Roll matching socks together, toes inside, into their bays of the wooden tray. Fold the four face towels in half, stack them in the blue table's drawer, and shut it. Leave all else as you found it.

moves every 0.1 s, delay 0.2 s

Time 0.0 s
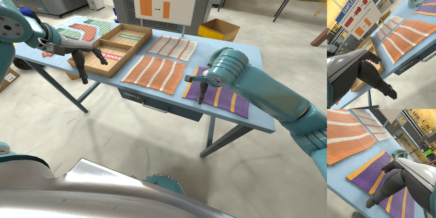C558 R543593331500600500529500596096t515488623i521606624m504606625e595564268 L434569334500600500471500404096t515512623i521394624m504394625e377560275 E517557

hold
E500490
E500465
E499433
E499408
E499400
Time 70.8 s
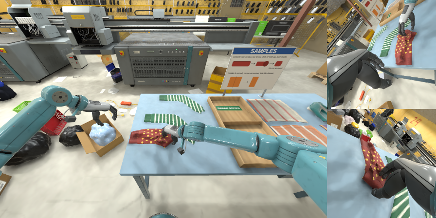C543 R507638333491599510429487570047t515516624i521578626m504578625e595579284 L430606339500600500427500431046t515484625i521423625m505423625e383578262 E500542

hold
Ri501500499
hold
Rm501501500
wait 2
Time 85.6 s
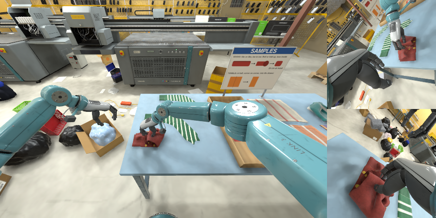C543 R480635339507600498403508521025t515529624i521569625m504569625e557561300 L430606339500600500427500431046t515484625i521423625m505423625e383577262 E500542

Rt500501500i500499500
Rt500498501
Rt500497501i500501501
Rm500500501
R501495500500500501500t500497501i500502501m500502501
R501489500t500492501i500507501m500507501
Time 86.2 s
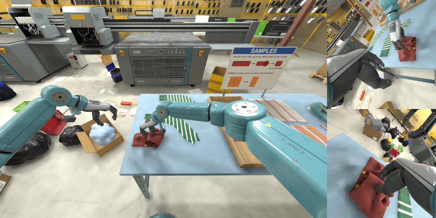C543 R479635338507600498403508521021t515530624i521566625m504566624e557561300 L430606339500600500427500431046t515484625i521423625m505423625e383577262 E500542

R502482500501500502500t500487500i500511500m500511500
R503477499501500503500
R508476499501500504500e520484502
R513477499501500504500t500497500
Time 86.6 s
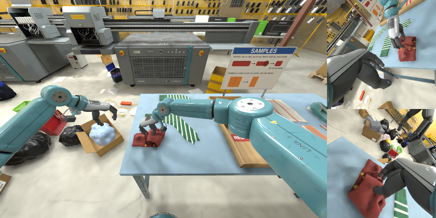C543 R480628338504600499402504521041t515519624i521575625m504576625e561557301 L430606339500600500427500431046t515484625i521423625m505423625e383577262 E500542

R518481499501500504500i500501500
R521485498501500505500
R524488498501500505500
R525491498500500505500
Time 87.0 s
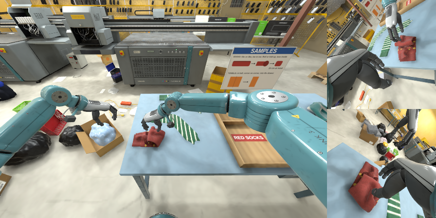C543 R487619338497600501402497521046t515516624i521578625m504577625e573552301 L430606339500600500427500431046t515484625i521423625m505423625e383577262 E500542

R526496497500500505500
R526499496501500504500e529501490
R526500495501501504500e528500489
R526501495501502504500e528503488
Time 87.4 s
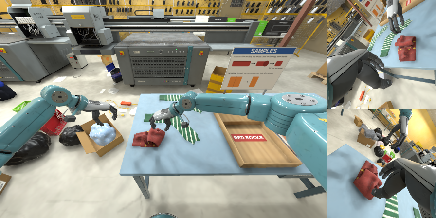C543 R497617337491600502403491521047t515516624i521578625m504577625e583553299 L430606339500600500427500431046t515484625i521423625m505423625e383577262 E500542

R525502495500502504500e527505487
R523500495500501504500e524504487
R518500496501501503500
R512500496
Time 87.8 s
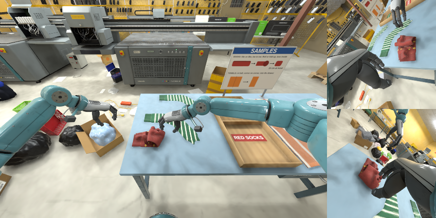C543 R509617335484599504404484524047t515516624i521578625m504577625e598554292 L430606339500600500427500431046t515484625i521423625m505423625e383577262 E500542

R506501498
hold
hold
hold
